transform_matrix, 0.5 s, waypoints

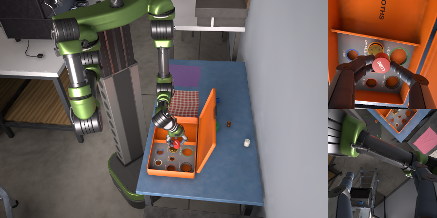R 235 -342 660, 0 0 -100, 100 0 0, 126, tips 0 -75 146, 12 74 147, -12 74 147. L 429 25 92, -6 8 -100, 66 75 2, 32, tips 0 24 145, 12 -25 146, -12 -25 147. Base. Camera 1193 -591 1334, -58 41 -70, 61 79 -5
right matrix: 0.000 1.000 -0.004 0.235 1.000 0.000 -0.001 -0.342 -0.001 -0.004 -1.000 0.660; gripper: 0.126; thumb: 0.000 -0.075 0.146; index: 0.012 0.074 0.147; middle: -0.012 0.074 0.147
left matrix: -0.752 0.657 -0.059 0.429 0.652 0.754 0.079 0.025 0.097 0.021 -0.995 0.092; gripper: 0.032; thumb: 0.000 0.024 0.145; index: 0.012 -0.025 0.146; middle: -0.012 -0.025 0.147
base: 0.000 0.000 0.000

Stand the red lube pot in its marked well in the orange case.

right matrix: 0.001 1.000 -0.003 0.235 1.000 -0.001 -0.001 -0.342 -0.001 -0.003 -1.000 0.660
left matrix: -0.762 0.648 -0.004 0.497 0.648 0.762 0.006 -0.073 0.007 0.002 -1.000 0.072; gripper: 0.017; thumb: 0.000 0.010 0.141; index: 0.012 -0.013 0.144; middle: -0.012 -0.014 0.144
